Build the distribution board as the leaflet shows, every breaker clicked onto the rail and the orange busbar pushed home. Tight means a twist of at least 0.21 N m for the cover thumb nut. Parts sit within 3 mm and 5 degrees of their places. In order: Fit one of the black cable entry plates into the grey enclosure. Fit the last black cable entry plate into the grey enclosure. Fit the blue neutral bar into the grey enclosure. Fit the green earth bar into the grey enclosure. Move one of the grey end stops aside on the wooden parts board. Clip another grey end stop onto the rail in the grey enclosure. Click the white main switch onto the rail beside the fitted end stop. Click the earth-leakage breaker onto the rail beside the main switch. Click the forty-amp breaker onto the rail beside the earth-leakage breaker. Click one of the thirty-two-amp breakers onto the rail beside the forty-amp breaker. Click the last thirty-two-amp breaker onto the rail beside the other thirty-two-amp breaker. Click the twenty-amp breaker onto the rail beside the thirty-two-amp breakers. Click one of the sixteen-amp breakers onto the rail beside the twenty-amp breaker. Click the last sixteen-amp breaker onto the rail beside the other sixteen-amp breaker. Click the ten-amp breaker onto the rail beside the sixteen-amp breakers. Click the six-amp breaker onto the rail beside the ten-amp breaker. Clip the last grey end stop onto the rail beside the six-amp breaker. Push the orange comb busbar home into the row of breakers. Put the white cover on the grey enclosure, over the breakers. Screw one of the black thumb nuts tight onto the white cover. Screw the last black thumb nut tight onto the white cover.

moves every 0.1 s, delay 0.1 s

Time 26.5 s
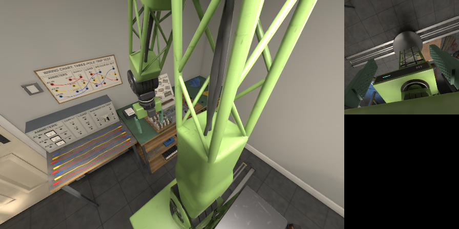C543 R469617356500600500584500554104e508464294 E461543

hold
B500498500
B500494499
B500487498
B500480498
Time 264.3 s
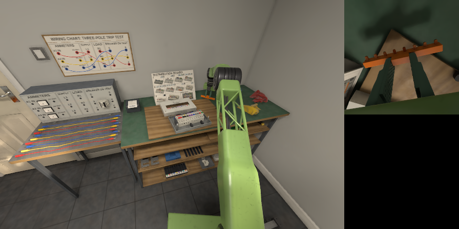C539 R584661522500600500588500452029e569568413 E503538

R482476457500489500500
R481479454499488500500
R481481454499488500500
R480485453499488500500
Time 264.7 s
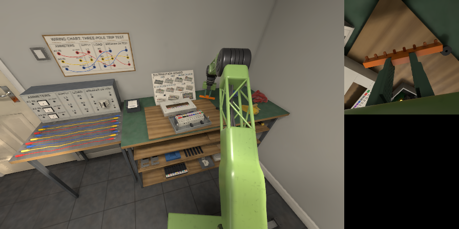C539 R577651504500600501595500468029e564543401 E503538

R479486452499488500500
R479488452499488500500
R480490452499488500500
R480491451499487500500
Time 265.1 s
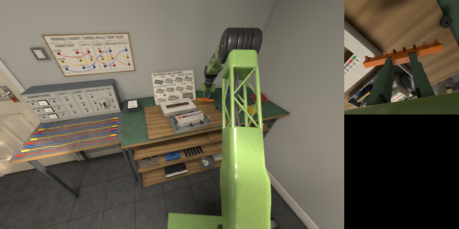C539 R568646483500600501599500485029e558524386 E503538

R479492451499487500500
R479494451499488500500
R479496451499488500500
R479498451500487501500
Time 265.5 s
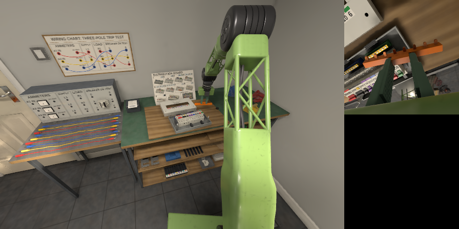C539 R559643462500600500600500504029e553510373 E503538

R479500451500487501500
R480505452499488500500
R480510454499488500500
R482518460499490500500
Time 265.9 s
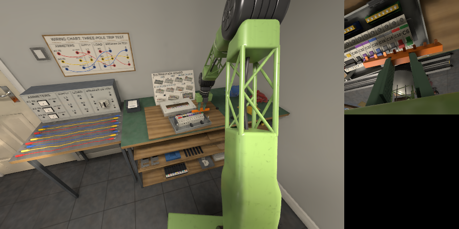C539 R550644441500600500597500523029e548499360 E503538

R487524469499492500500
R493528483
R498527494
R500520499500500500500
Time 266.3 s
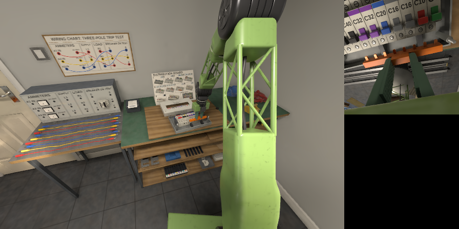C539 R545655429500600500595500533029e545499359 E503538

R500513501
R500507500
R500504500
R500501500
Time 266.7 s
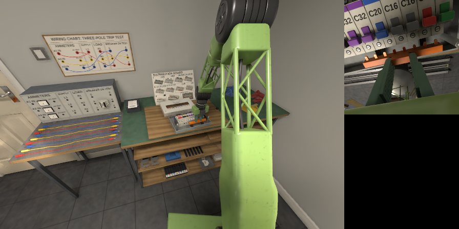C539 R545660429500600500595500533029e545502363 E503538

hold
hold
R500501500
R499502501
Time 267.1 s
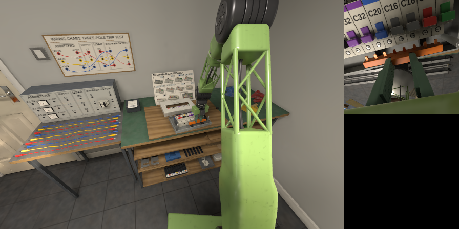C539 R545660430500600500595500533029e545502364 E503538

R499504502
R499504502
R500504503
R499504503
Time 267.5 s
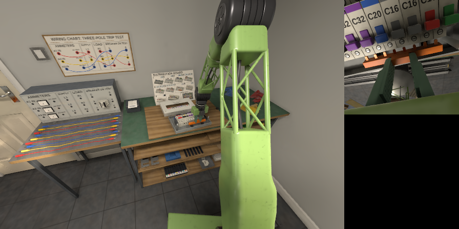C539 R544662430500600500595500533029e545503365 E503538

R499503504
R499501503
R499501503
R499500503
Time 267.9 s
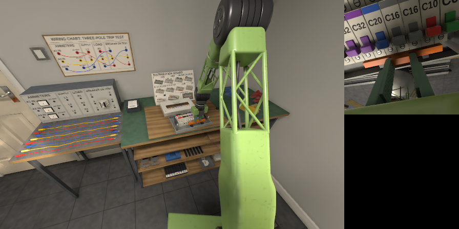C539 R544663432500600500595500533029e545504366 E503538

R499500504
R499500503
R499500503
R499500503
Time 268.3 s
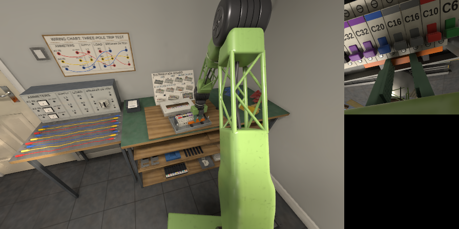C539 R544663433500600500595500533029e544505367 E503538

R499500503
R499500503
hold
R500500500500500500500
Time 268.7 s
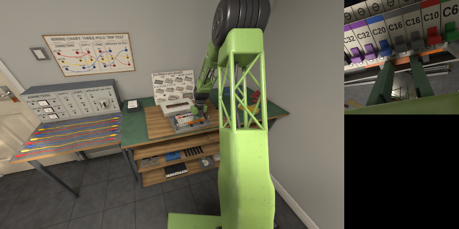C539 R543663434500600499594500533029e544505368 E503538

hold
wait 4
R500501501501500500510
hold
R500500500
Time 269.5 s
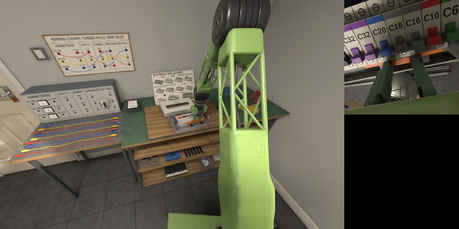C539 R543663434500600500594500533039e544505367 E503538

hold
R500500500
R500494500
R500485500499500500500
R499476501499499500500
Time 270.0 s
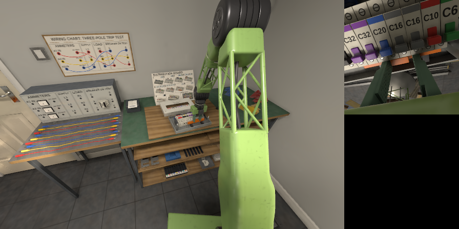C539 R543662434500600500594500533039e544504367 E503538

R497472505500497500500
R491473516500490500500
R484477529500481500500
R478485539500475500500
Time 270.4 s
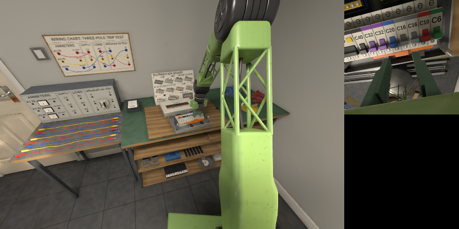C539 R541651437500600500592500540039e543500362 E503538

R476489541500473500500
R476493543500472500500
R476496544500472500500
R475498544500472500500
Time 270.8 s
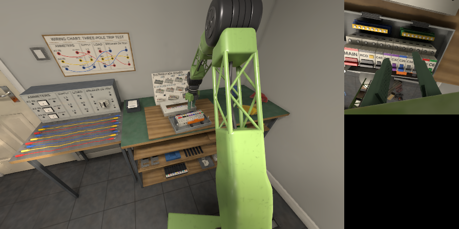C539 R532645454500600499569500572039e538506368 E503538

R475500544501472501500
R475501544501472501500
R476503544501472500500
R476506544501472500500
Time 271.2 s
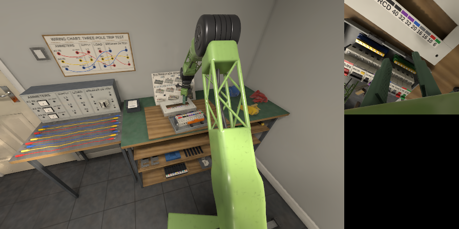C539 R521645474500600499533501594039e532516379 E503538

R476508543501472501500
R476512541500473500500
R478515539500475500500
R483518530501481500500
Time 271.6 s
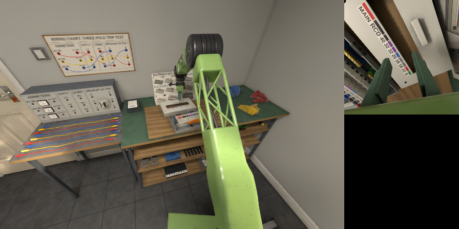C539 R509649494501600499487501599039e524535395 E503538

R490519520501488501500
R495515510501494501500
R498512504501498500500
R499506499
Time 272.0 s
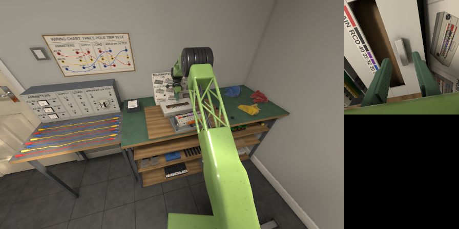C539 R506656502500600499471501596039e522542399 E503538

R500505500
R501503500500500500500
hold
hold
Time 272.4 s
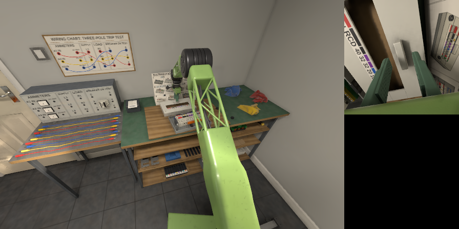C539 R505658502500600500471500596039e522543400 E503538

hold
R500507500500500500487
R500513500
R500516501
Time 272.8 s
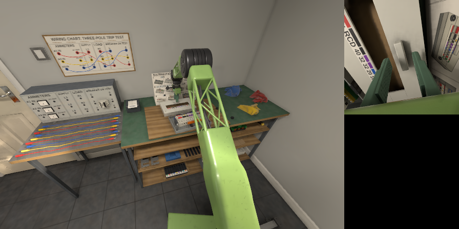C539 R505660502500600500471500596036e522543400 E503538

R500513500
R500509500
R500506500
hold
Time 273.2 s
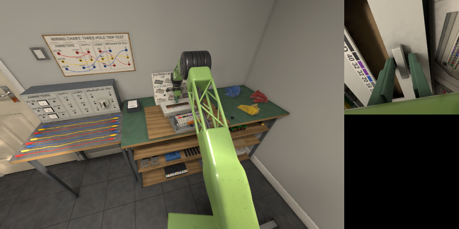C539 R505665502500600500471500596026e522546402 E503538

R500501500
hold
hold
R500500500500500500474
hold
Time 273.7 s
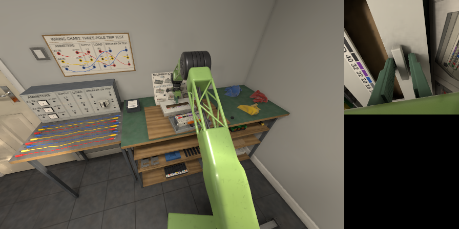C539 R505665502500600500471500596026e522546402 E503538

hold
hold
hold
hold
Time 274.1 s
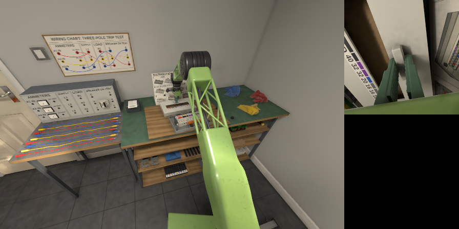C539 R505665502500600500471500596013e522546402 E503538

R500498500
R500491500
R501480498
R504467491
R508460482
R513460470499499500500
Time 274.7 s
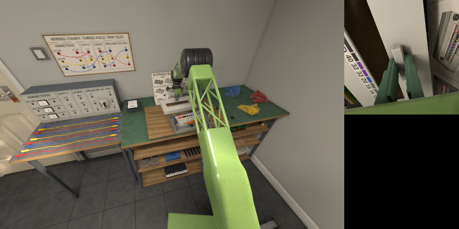C539 R506658500500600500471500596013e523541399 E503538

R517467461
R520475456499499500500
R521480453
R523486451499499500500
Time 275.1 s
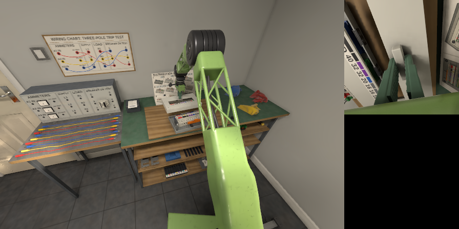C539 R514643483500600501469499595013e529519381 E503538

R523492450
R522500451499499499500
R520506454499499499500
R515514466
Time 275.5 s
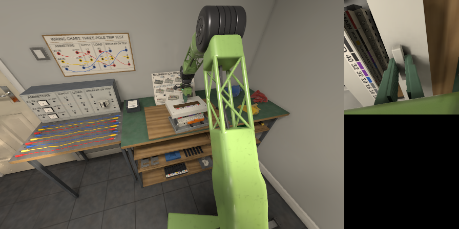C539 R522641464500600501468499595013e533509371 E503538

R510519478
R504518490
R502512496
R500506500
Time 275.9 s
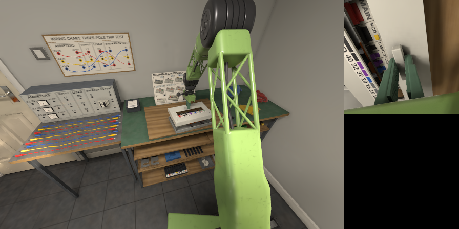C539 R527648453500600501468500595013e535507369 E503538

R500504500
hold
hold
hold
